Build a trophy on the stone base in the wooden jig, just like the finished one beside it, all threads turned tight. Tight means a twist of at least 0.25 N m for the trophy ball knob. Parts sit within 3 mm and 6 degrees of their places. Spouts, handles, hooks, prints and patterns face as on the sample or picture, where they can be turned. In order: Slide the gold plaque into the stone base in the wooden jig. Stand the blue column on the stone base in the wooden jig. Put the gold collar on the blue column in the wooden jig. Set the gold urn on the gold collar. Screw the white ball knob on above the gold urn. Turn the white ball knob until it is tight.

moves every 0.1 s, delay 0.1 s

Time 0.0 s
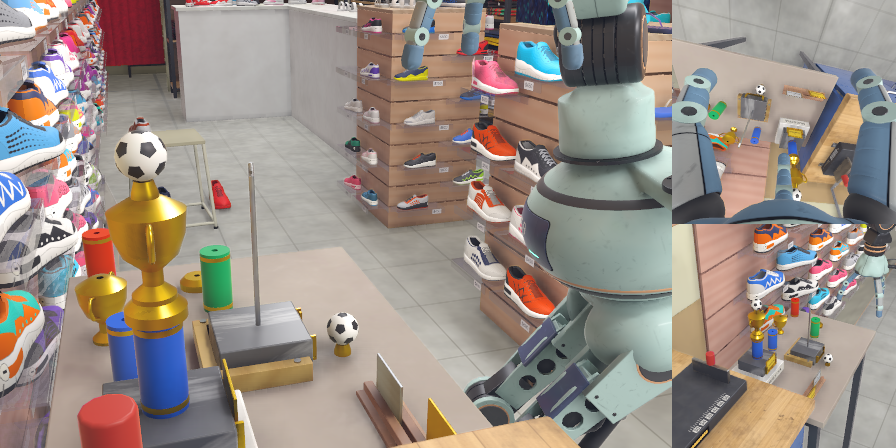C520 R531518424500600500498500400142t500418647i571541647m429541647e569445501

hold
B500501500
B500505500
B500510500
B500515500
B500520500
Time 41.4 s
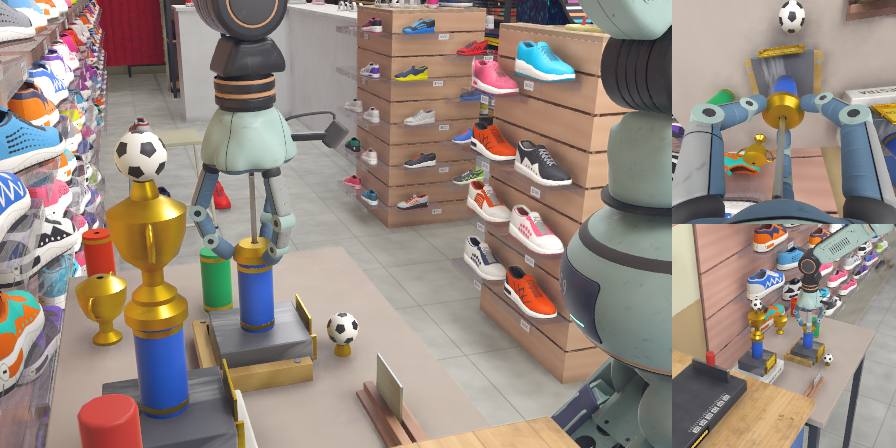C520 R474568427501600503465503406043t500470646i525514646m474515646e540457454

R496476498500496500500t500495500i504502500m496502500
R492469495500491500500t500485500i514508500m487508500
R481472492500487500500t500487500i512507500m489507500
R471480490499485499500t500492500m492505500
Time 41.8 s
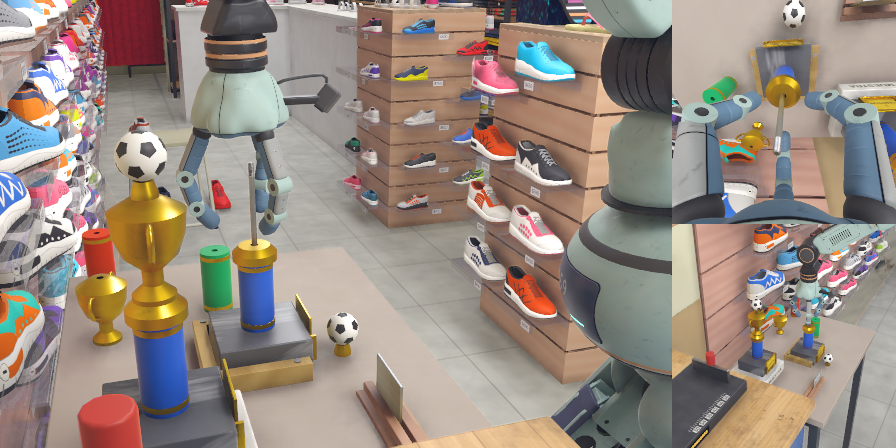C520 R470556425500600503477503403066t500458646i535520646m464520646e541456454

R463493492499484499500
R460503496499483500500i501501500
R461511502499482500500
R463515507499482500500
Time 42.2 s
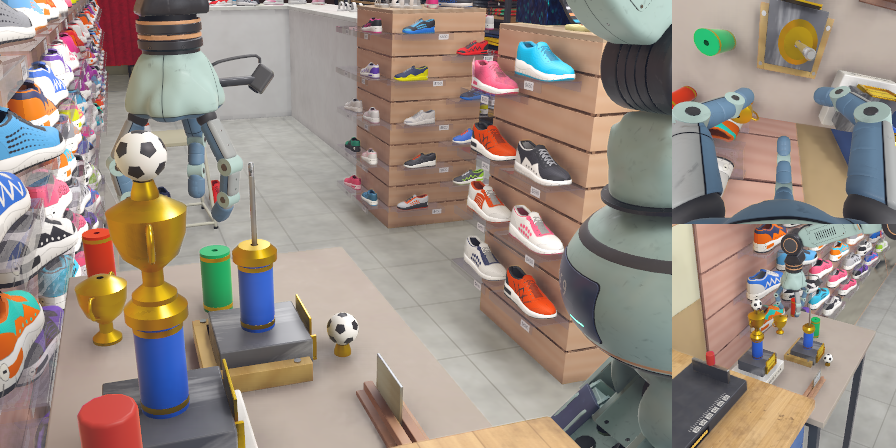C520 R454556424501600502502502400072t500456646i538522646m462522646e530467452

R465518512499482500500
R468520515499482501500
R470522518499483501500
R471524520499483501500
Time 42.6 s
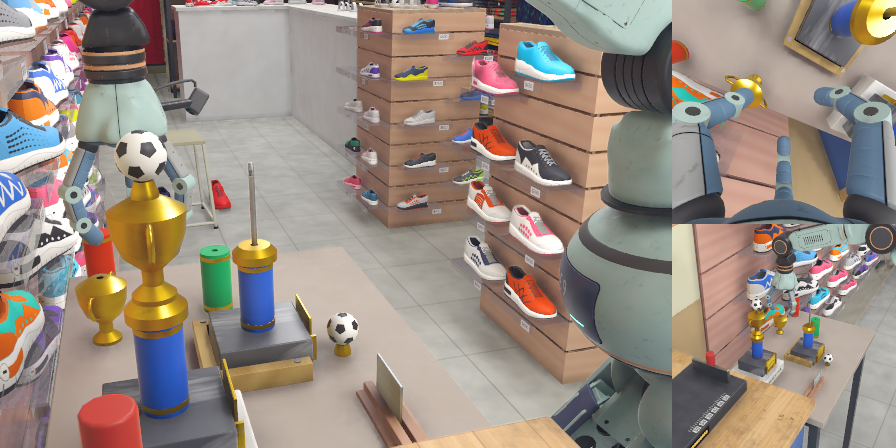C520 R439564430501600501529501404072t500456646i538522646m462522646e519481453

R473527520499484501500
R476528518499486501500
R483522512500490501500
R490514506500494501500
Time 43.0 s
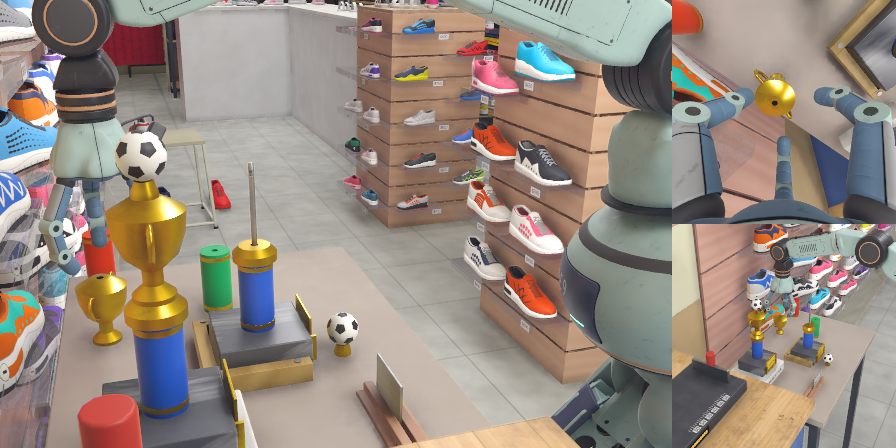C520 R429575437500600500548500412072t500456646i538522646m462522646e512495455

R496507502
hold
R500499499500500500500
hold
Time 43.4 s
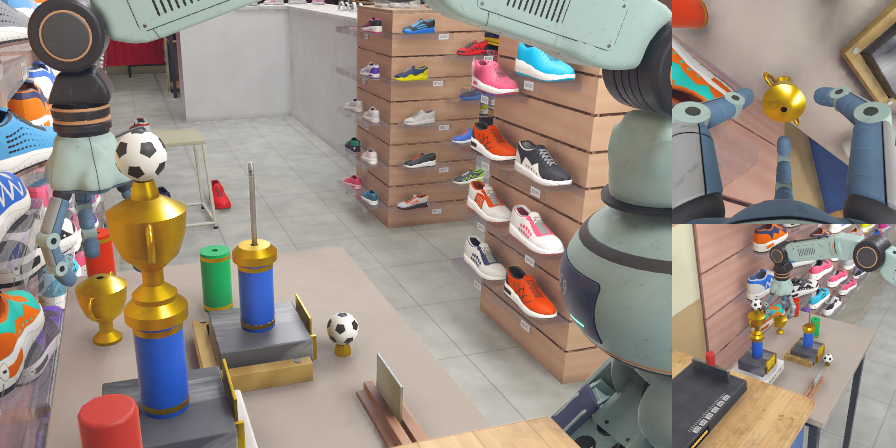C520 R428577438500600500550500413072t500456646i538522646m462522646e511497456

R500500500
R500501500
R500504500
R499508499
R499514499
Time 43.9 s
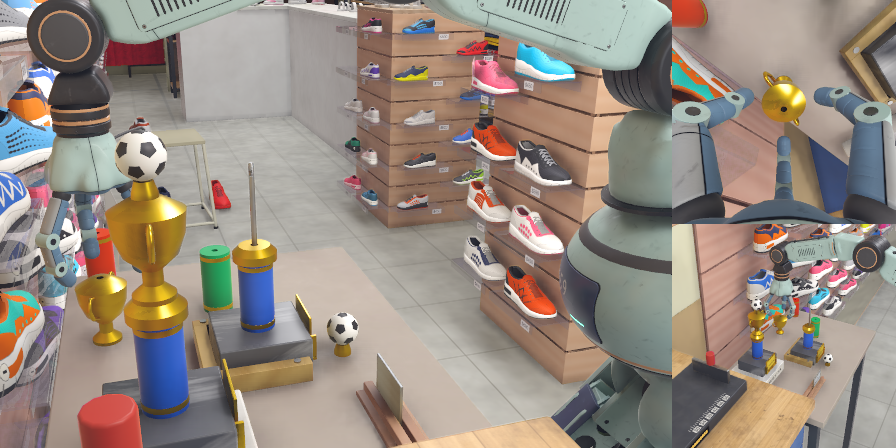C520 R428578438500600500550500413072t500456646i538522646m462522646e511498455

R500519499
R500517500
R500510500
R500505500
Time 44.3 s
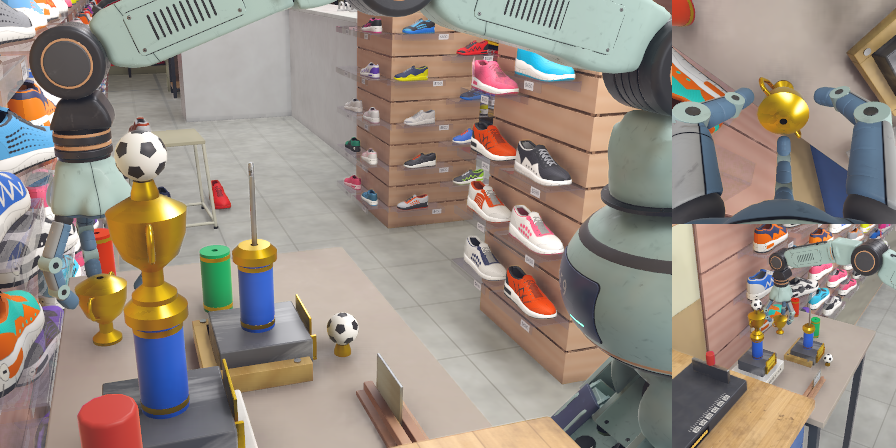C520 R428585438500600500550500413072t500456646i538522646m462522646e510501455

hold
hold
hold
Rt500505500i496498500m504498500
hold
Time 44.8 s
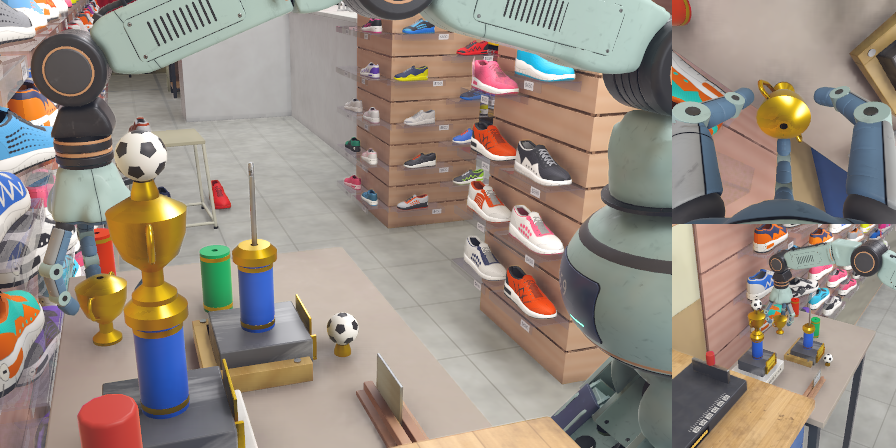C520 R428586438500600500550500413071t500457646i538522646m462522646e510501455

Ri496498500
Rt500504500i496498500m504498500
Rt500504500i496498500m504498500
Rt500504500i496498500
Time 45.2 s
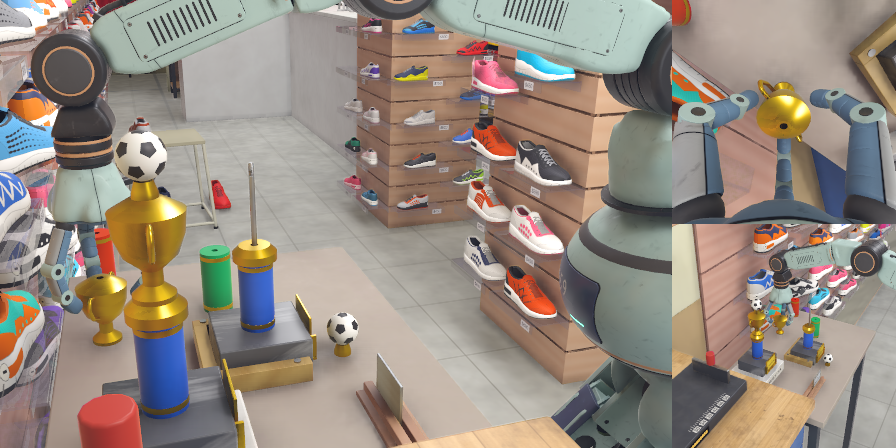C520 R428586438500600500550500413060t500463646i533519646m467519646e510501455

Rt500504500i496498500m504498500
Rt500504500i496498500m504498500
Rt500504500i496498500
Rt500499500i496498500m499500500
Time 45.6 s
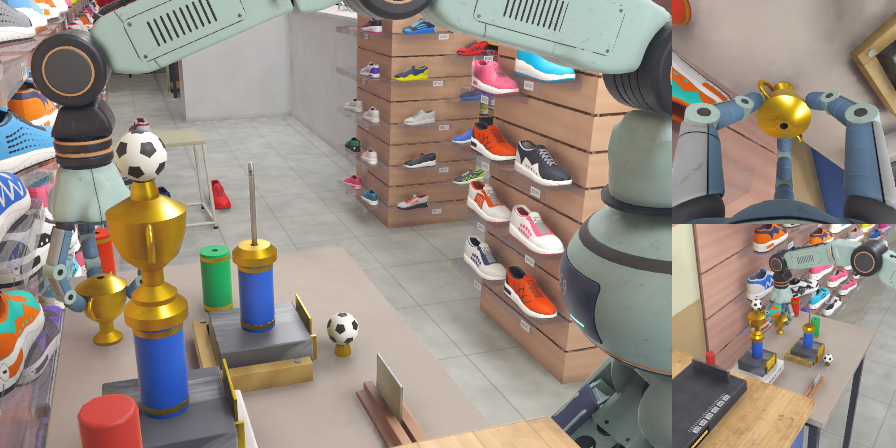C520 R428586438500600500550500413052t500467646i529517647m470518646e510501455

Rt500501500i499500500m500499500
Rt500505499i494496498m507495498
Rt500512497i488493496m514492496
Rt500514496i484490494m518490494
R500496500500499500500
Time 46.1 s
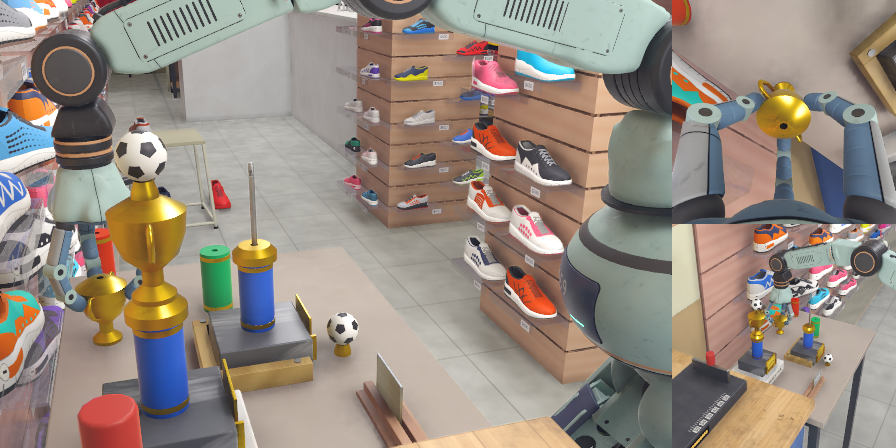C520 R428586438500600500550500413049t500468646i527516646m471517646e510501455

R500490500
R502479499500499500500
R506467498500497500500i485492494
R512456498500495500500
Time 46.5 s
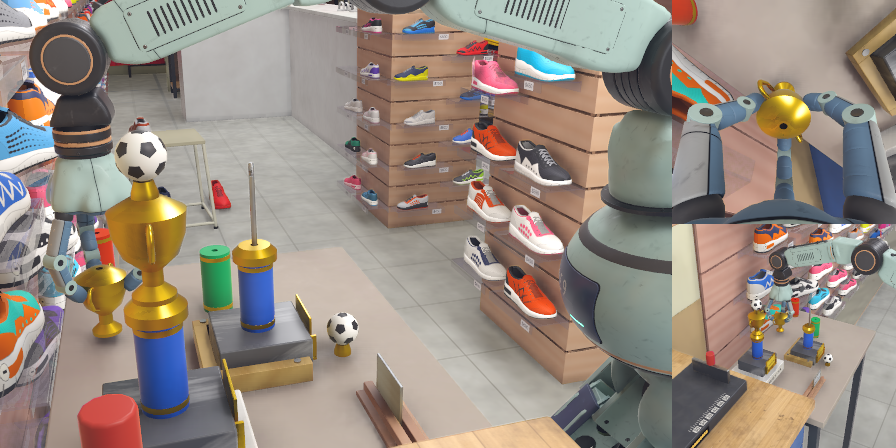C520 R428579437500600500552500414049t500468646i527515646m471517646e512495455

R518452497500494500500
R522451496500493499500
R525453495500493499500
R527454494500493499500
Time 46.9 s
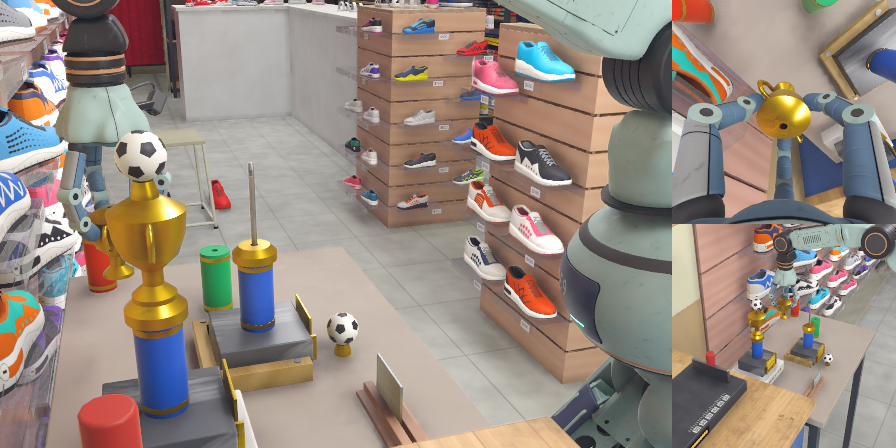C520 R437559436500600500560500420049t500468646i527516646m471517646e521478456

R529454494500492500500
R531457494500492500500
R533457494500492499500
R535459493500492499500
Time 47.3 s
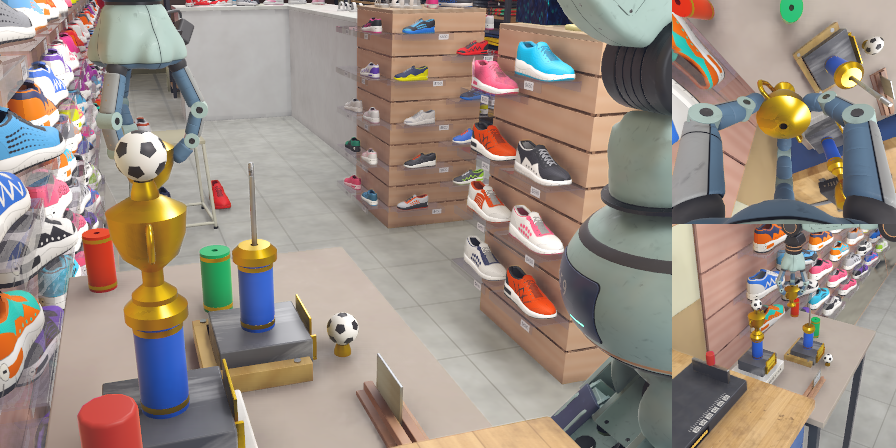C520 R450540433499600500568500427049t500468646i527516646m471517646e534462457

R537462493500493499500
R538469493500494499500
R538477493500494499500m515489494
R532488493500496499500
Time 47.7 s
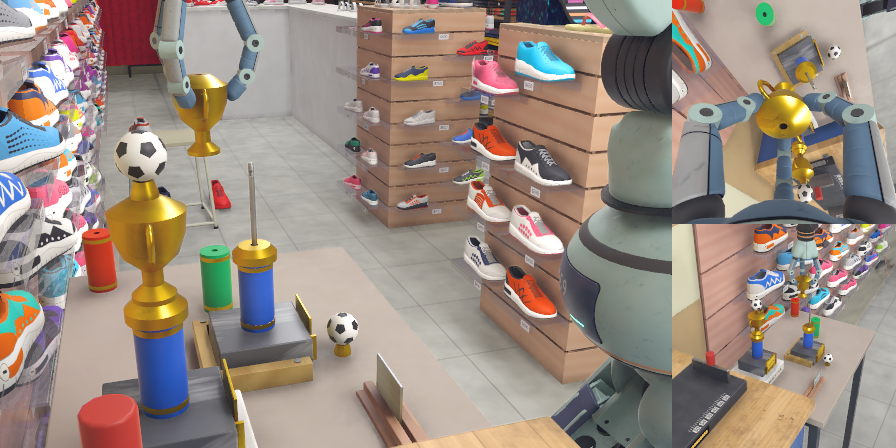C520 R466525430500600500576500435049t500468646i527516646m471517646e548450459

R522499495500498499500
R512505497
R504503499500499500500
hold
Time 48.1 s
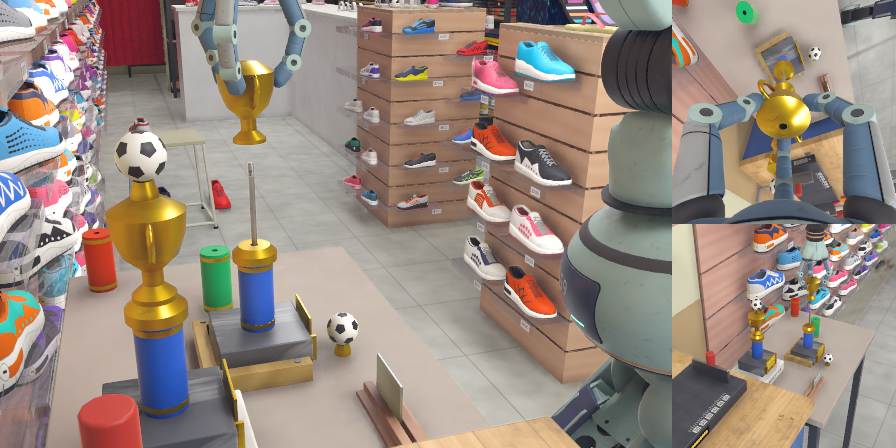C520 R474524428500600500578500437049t500468646i527516646m471516646e553447460

hold
hold
R499503500
R499506500500501500500
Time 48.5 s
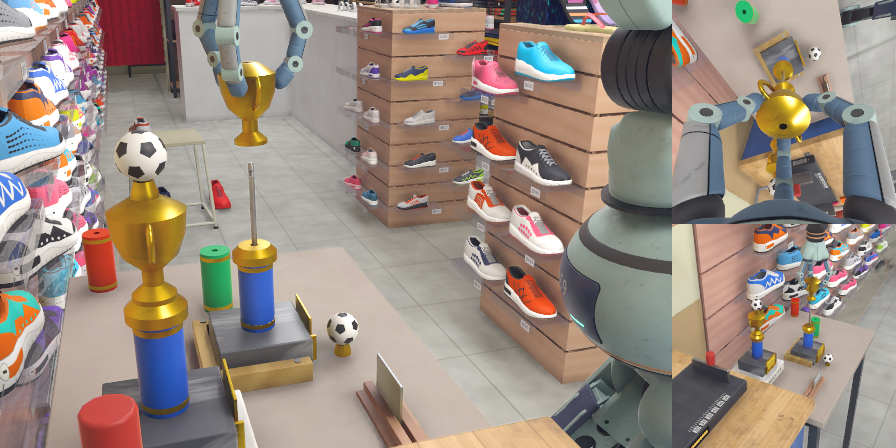C520 R474525428500600500578500437049t500468646i527516646m471516646e553447460

R500508500
R500508500
R500508500500500501500
R500508500
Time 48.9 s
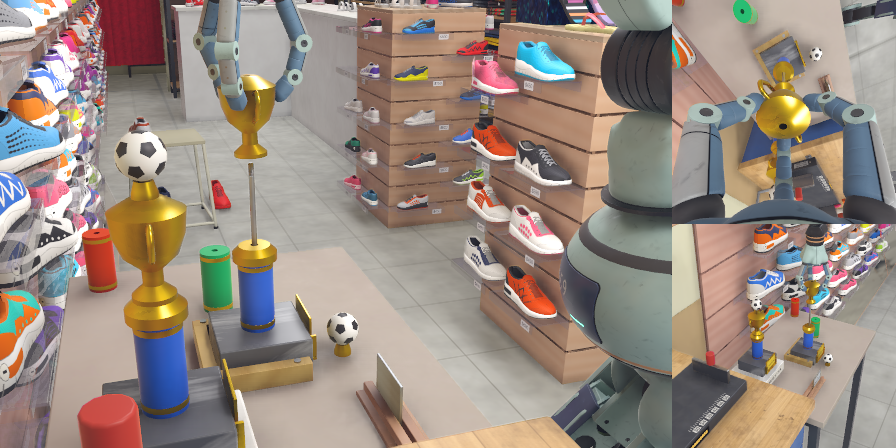C520 R474528428500600500577500437049t500468646i527516646m471516646e553447460

R501509500
R501512500
R500519500
R500526500t500513495i487491495m516490494
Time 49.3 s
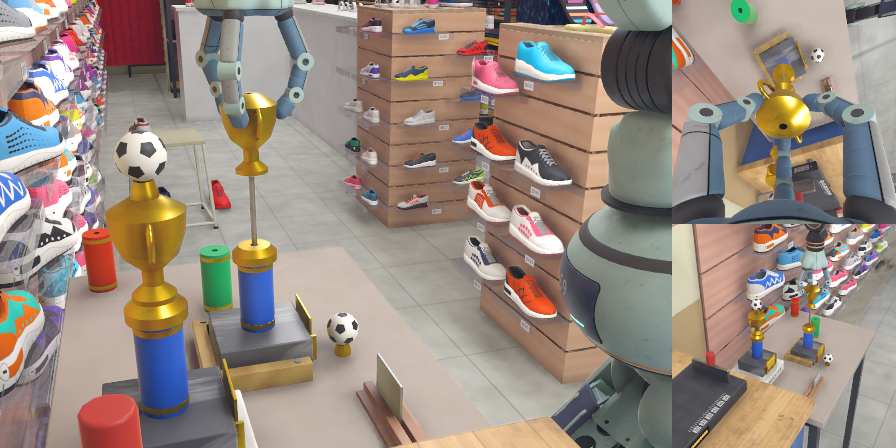C520 R474534428499600500577500437049t500468646i527516646m471516646e552448460

R500531500
R501533500
R501528500
R500522500
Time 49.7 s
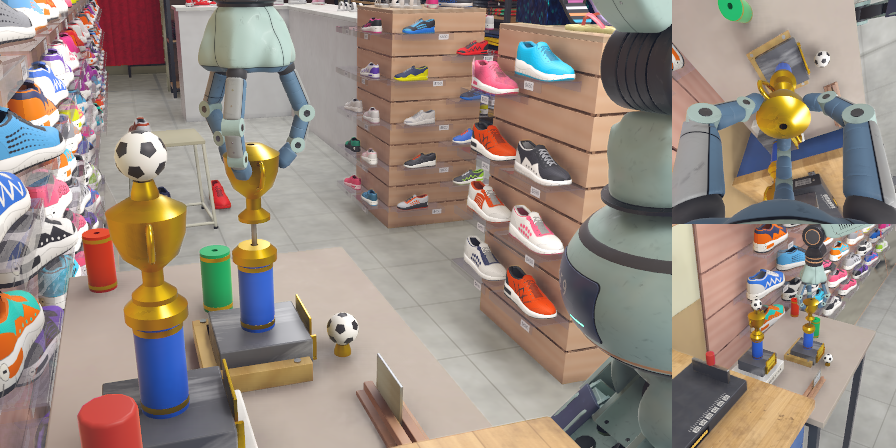C520 R475548428500600500577500437049t500468646i527515646m471517646e548450458

R500514500
R500509500
hold
hold
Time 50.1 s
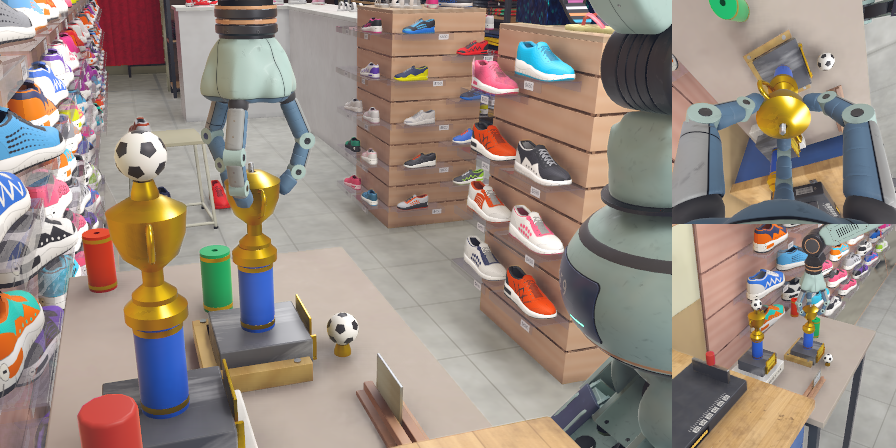C520 R474552428499600500577500437049t500468646i527515646m471517646e546451458

hold
R500501500500501500500t500510497i489494496m512492496
R500500500t500503499i496498499m504497499
R500495500t500499500i501501500m499500500
R500488500t500497500i503501500m497502500
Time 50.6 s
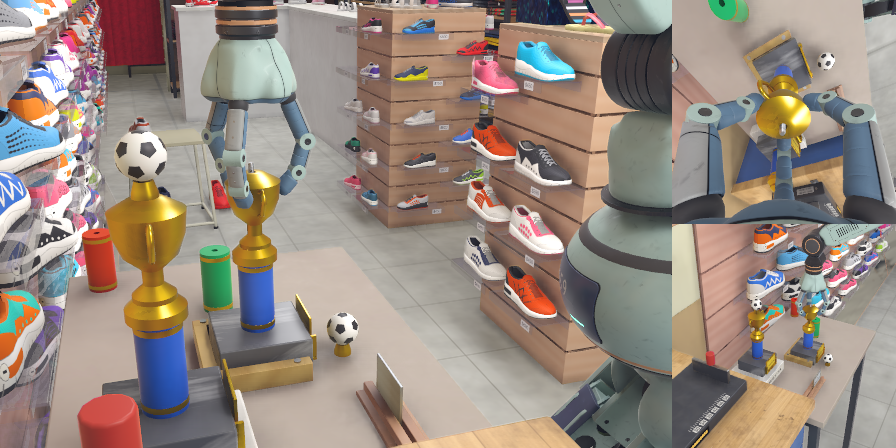C520 R474552428499600500577500436050t500467646i528516646m470517646e547451458

R502477500t500495500i504502500m496502500
R506468501t500491500i509506500m492505500
R516469502500502500500i508505500m494504500
R526478503500503499500t500496500m496502500
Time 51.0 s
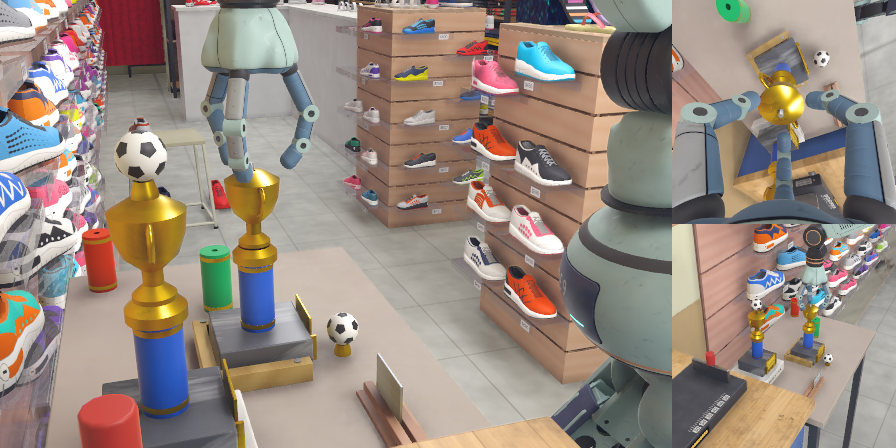C520 R476541428499600500577500436064t500460646i533519646m465520646e553447460

R532496503500503499500i502501500
R533514503501503499500
R529530503501504500500
R523541502500505500500
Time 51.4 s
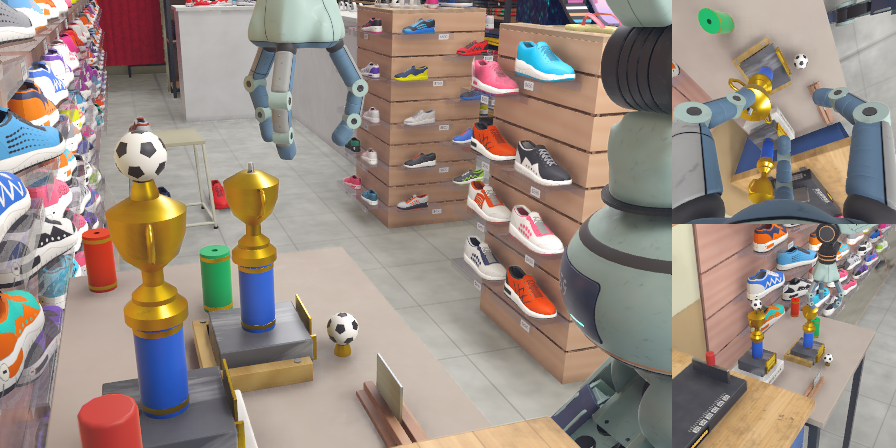C520 R490542429500600500573500432070t500457646i537521646m462521646e561443462

R517547501500505499500
R512548501500505499500
R509549501500504499500
R506549501500504500500
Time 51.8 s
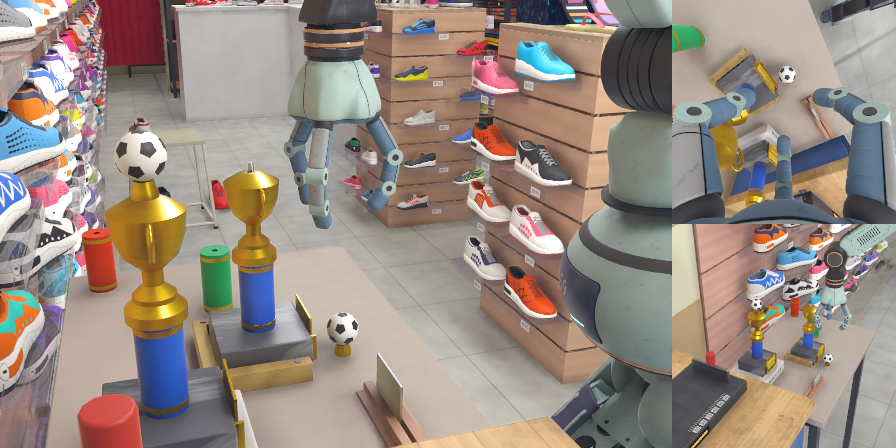C520 R497563430500600500568500427070t500457646i537521646m462521646e555446459

R504546501499504500500
R503540500499503500500
R501529500500502500500
R500517500
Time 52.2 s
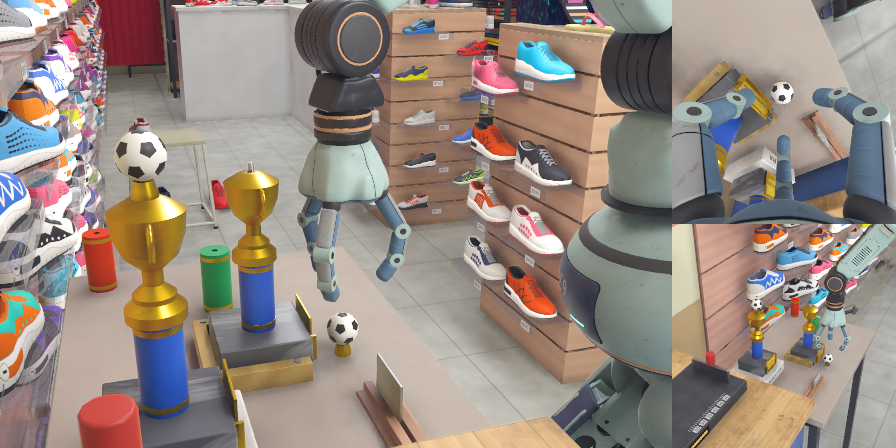C520 R498582430501600500564499423070t500457646i537521646m462521646e545453455

R500508500
hold
hold
hold
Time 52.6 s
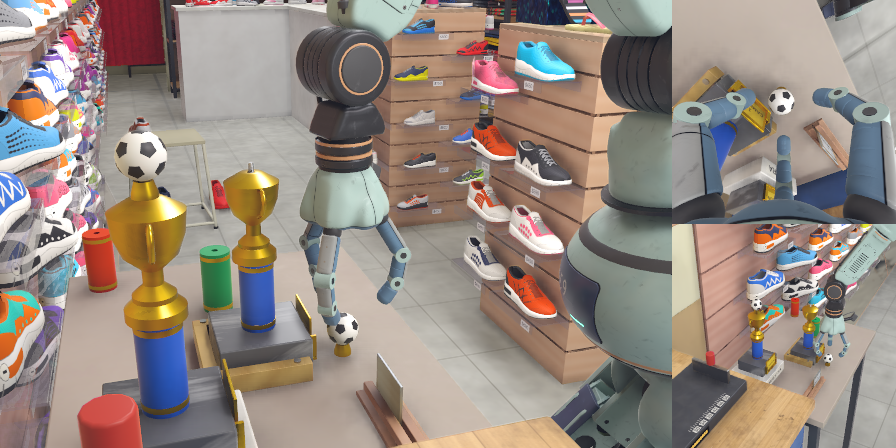C520 R498585430501600500564499423070t500457646i537521646m462521646e544454454

R499503500t500504500i496498500m504498500
R498508499
R498515499500500501500t500504500m504498500
R498519499t500504500i496498500m504498500
R499517499i496497499m505498499
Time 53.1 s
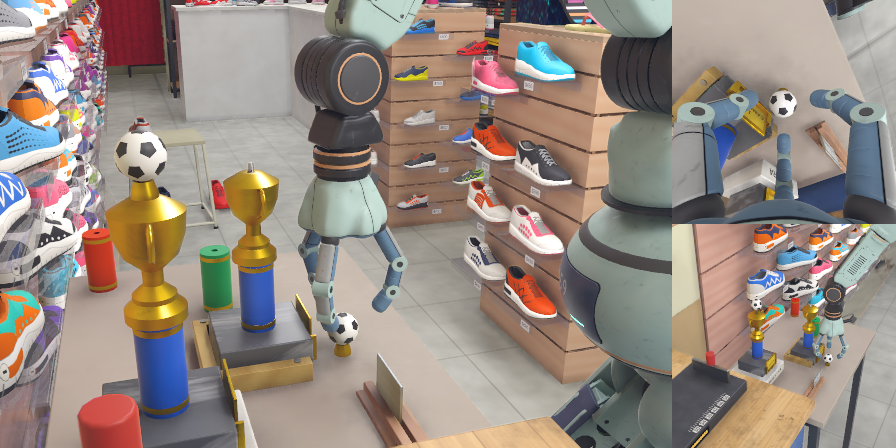C520 R498589430500600500564500423062t500461646i534520646m466519646e541457453

R500511500i498499500m502499500
R500505500t500504499i494497499m506497499
Rt500500501i501501501m500500501
Rt500505499i494497499m506496499
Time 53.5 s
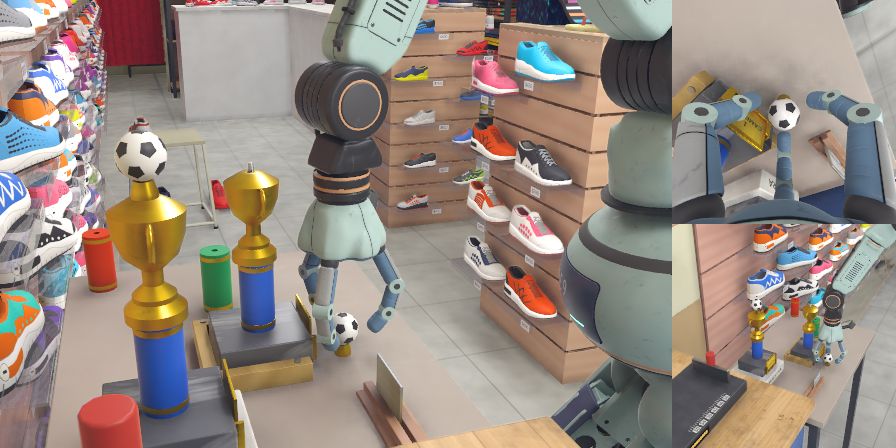C520 R497593429500600500564500423053t500465646i529517646m471517646e539458452

Rt500499501i502501501m498501501
Rt500504500i497498500m504498500
Rt500503501i497498501m503498501
Rt500505500
Rt500505500i496498500m504497500
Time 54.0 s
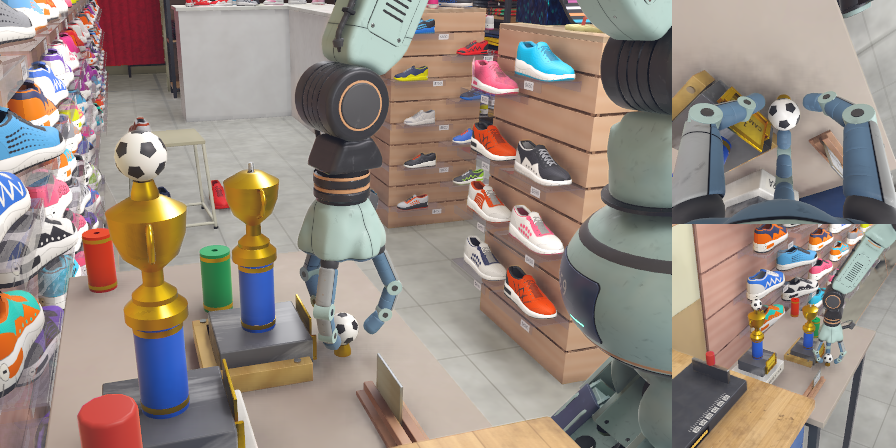C520 R497593429500600500564500423044t500470647i526515647m474515647e539458452

Rt500505500i496497500m505497500
Rt500505500i496497500m505497500
Rt500505500i496497500m505498500
Rt500505500i496498500m505497500
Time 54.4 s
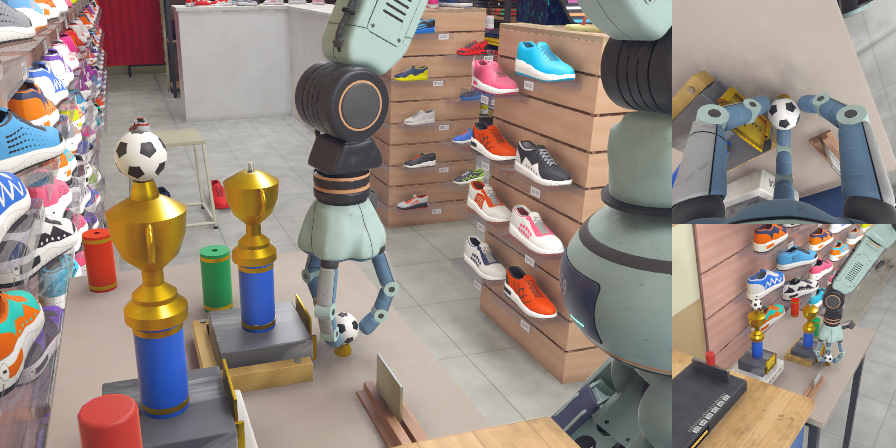C520 R497593429500600500564500423034t500475647i522513647m479512647e539458452

Rt500503499i496498499m505497498
Rt500508496i488493494m512493494
Rt500514493i481489490m519489489
Rt500516492i479488488m520488488
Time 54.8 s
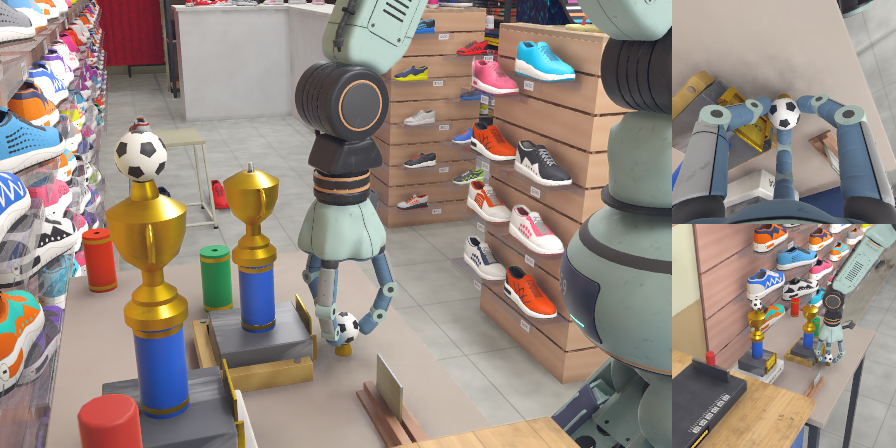C520 R497593429500600500564500423030t500476646i521511646m481511646e539458452

R500499500t500516493i480489489
R500494500
R501486500500499500500
R502473500500495500500
R503461500500490500500
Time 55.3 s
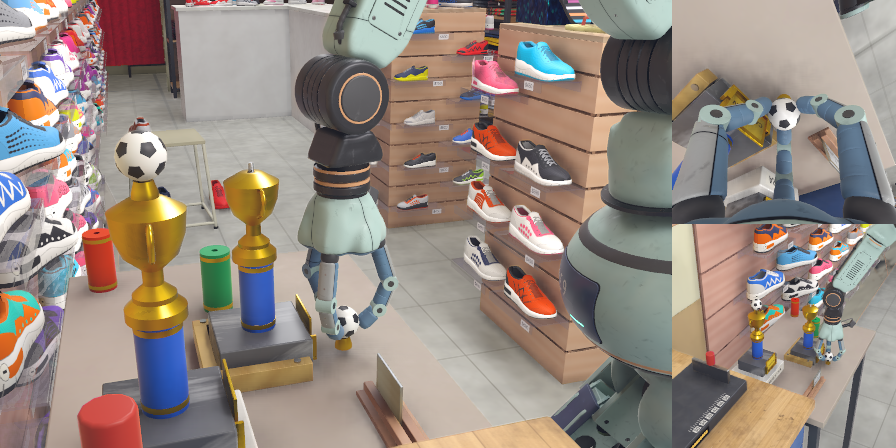C520 R498589429500600500565500424030t500477646i521511646m481511646e543455454

R505453501500486500500
R507449501500484500500
R507448500500483500500
R505448500500482499500
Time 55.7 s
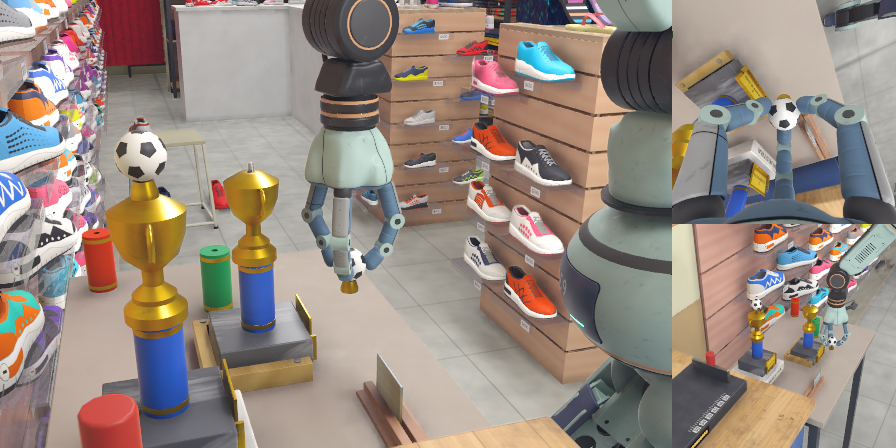C520 R500568430499600500580500439030t500477646i521511646m481511646e557445460

R502449500500482499500
R498450500500482500500
R490452500500482500500
R481454499500482499500
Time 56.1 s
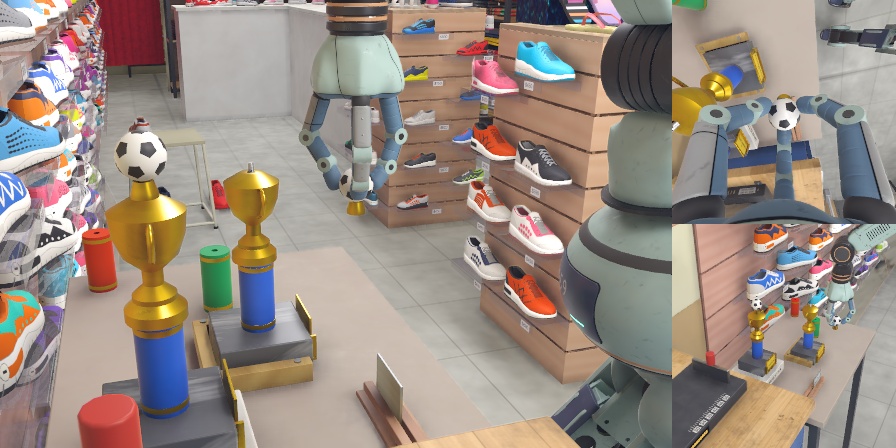C520 R500546430499600500593501463030t500477646i521511646m481511646e567440465

R469463497500483499500
R459475496500484500500
R455488496500485500500
R457497497500488500500
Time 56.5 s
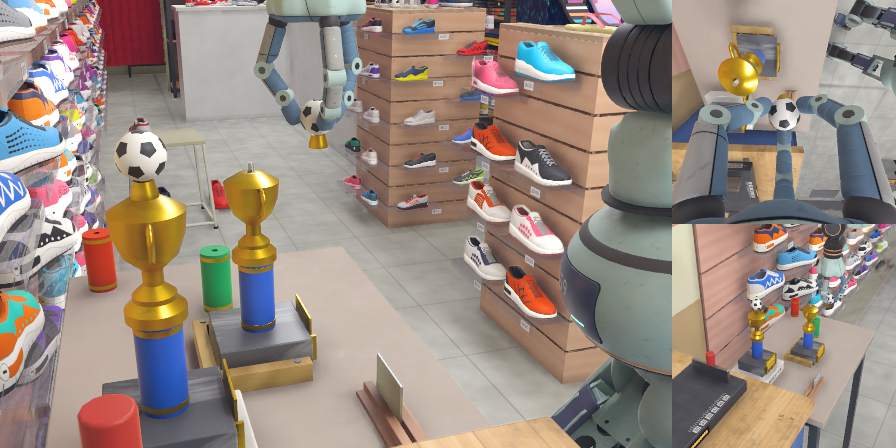C520 R486532429500600500599500488030t500477646i521511646m481511646e559443462

R468502498500492500500
R480503499500495501500
R491502499500498501500
R498500500
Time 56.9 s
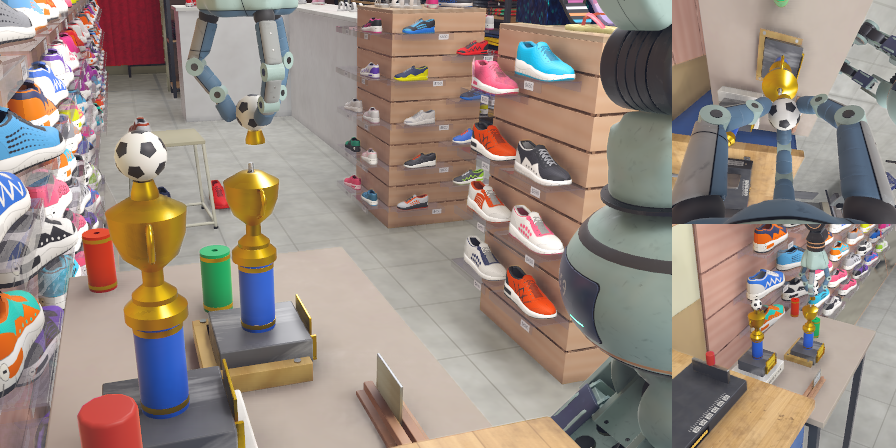C520 R474532428500600500600500499030t500477646i521511646m481511646e551448460

hold
hold
hold
R500502499m518488490
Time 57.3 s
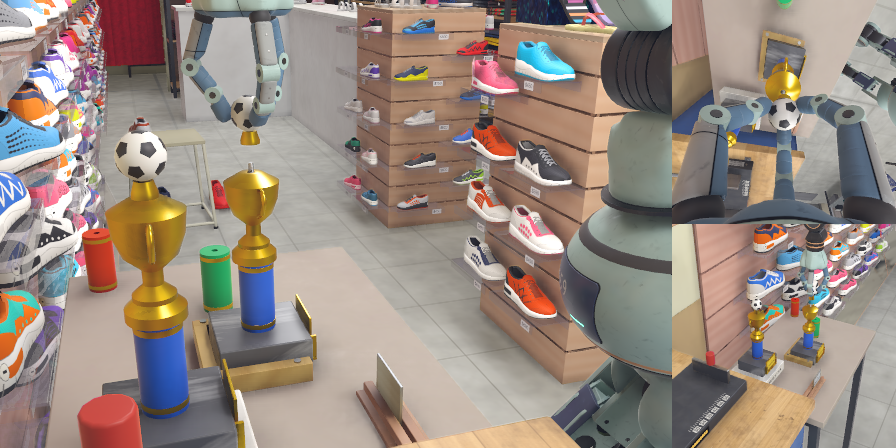C520 R474532428500600500600500499030t500477646i521511646m481511646e552448460

R499504499
R499506499
R500506499501500500500
R501505500
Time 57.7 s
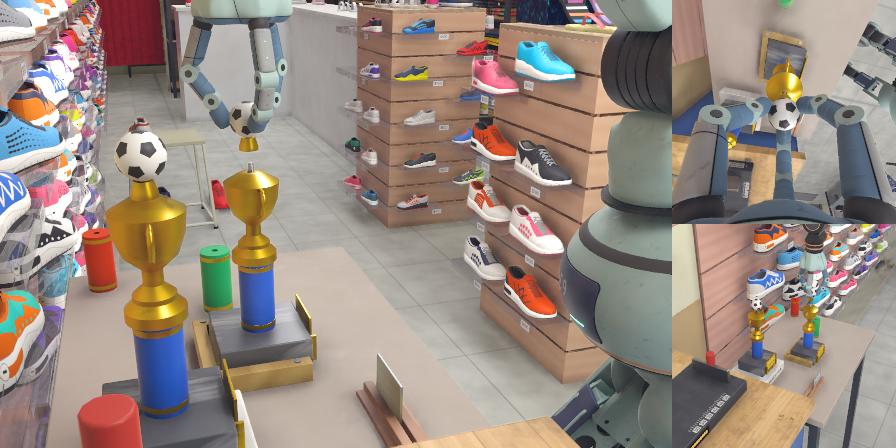C520 R474534428500600500600500499030t500477646i521512646m481511646e551448459

R500505500
R500505500
R500506500
R500505500
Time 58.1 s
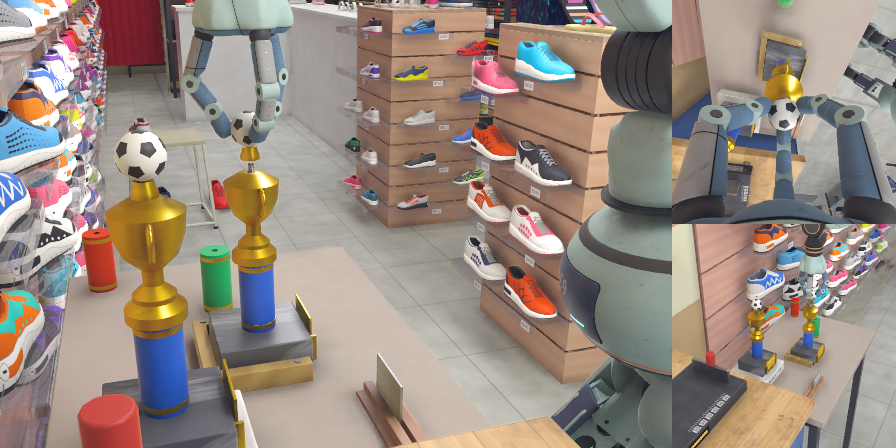C520 R474537428500600501600500499030t500477646i521512646m481511646e550449459

R500505500
R500505500
R500506500
R500506501
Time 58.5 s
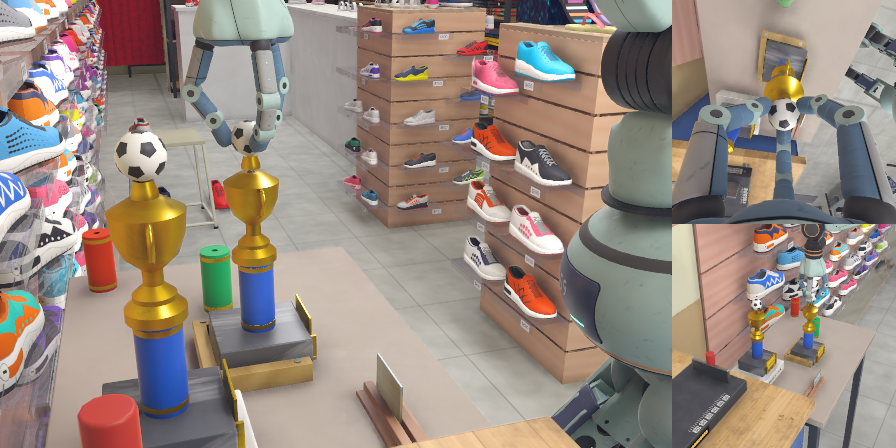C520 R474539428500600501600500499030t500477646i520512646m480511646e550449459

R500500500
R499499500
hold
hold
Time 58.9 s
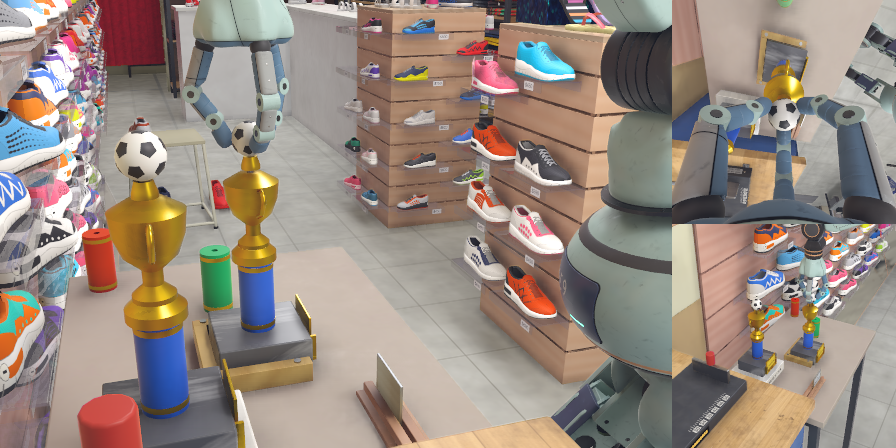C520 R474539428500600501600500499030t500477646i520512646m480511646e550449459

hold
hold
R499500501500513500500t500518491i477486487m524486486
R499500501500528500500t500528484i467480476m534480474
R500500501500541500500t500530482i464479473m537479471
